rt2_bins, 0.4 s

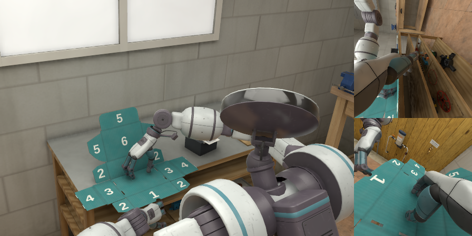R 763 44 843, 1 0 -100, -1 100 0, 60, tips 21 17 153, 29 98 154, 6 98 154. L 578 144 774, 77 2 -64, -9 99 -8, 0, tips 83 -118 98, 33 -101 130, 7 -105 138. Base. Camera -423 693 1784, 73 -51 -45, -55 -83 5

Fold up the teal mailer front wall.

0 128 128 128 128 128 128 131 128 128 128 128 128 128 128 127 128 134 128 155 128 146 127 255 128 128 128 128 128 128 128 128 128 128 128 128
